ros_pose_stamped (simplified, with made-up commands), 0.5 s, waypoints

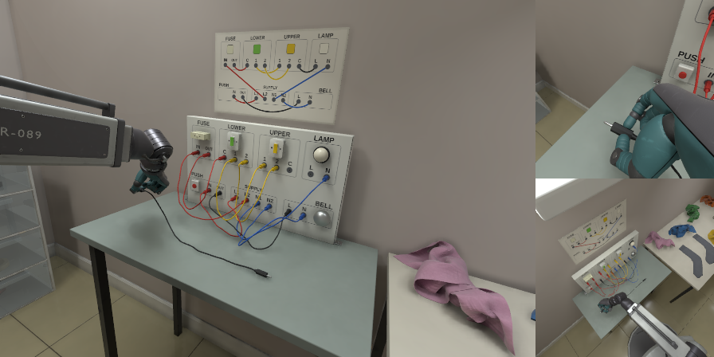R 491 335 892, -42 40 -82, 82 54 -16, 0, tips 18 36 104, 19 59 104, 7 33 73, -8 29 66, -17 31 58. Base. Camera 239 -446 1191, 70 65 -29, 70 -71 8
pose: {position: {x: 0.4910, y: 0.3354, z: 0.8921}, orientation: {x: -0.473, y: -0.827, z: -0.070, w: 0.296}}
gripper: {position: 0.0000}
thumb: {thumb_x: 0.0179, thumb_y: 0.0358, thumb_z: 0.1041}
index: {index_x: 0.0193, index_y: 0.0589, index_z: 0.1039}
middle: {middle_x: 0.0069, middle_y: 0.0328, middle_z: 0.0727}
ring: {ring_x: -0.0077, ring_y: 0.0291, ring_z: 0.0659}
little: {little_x: -0.0170, little_y: 0.0307, little_z: 0.0584}
base: {forward: 0.0000, left: 0.0000, turn_left: 0.000}

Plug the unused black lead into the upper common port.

pose: {position: {x: 0.5339, y: 0.2358, z: 0.9491}, orientation: {x: -0.568, y: -0.723, z: -0.085, w: 0.383}}
gripper: {position: 0.0002}
thumb: {thumb_x: 0.0185, thumb_y: 0.0412, thumb_z: 0.1010}
index: {index_x: 0.0202, index_y: 0.0514, index_z: 0.0994}
middle: {middle_x: 0.0069, middle_y: 0.0327, middle_z: 0.0703}
ring: {ring_x: -0.0083, ring_y: 0.0292, ring_z: 0.0631}
little: {little_x: -0.0161, little_y: 0.0306, little_z: 0.0577}
base: {forward: 0.0001, left: 0.0001, turn_left: 0.000}
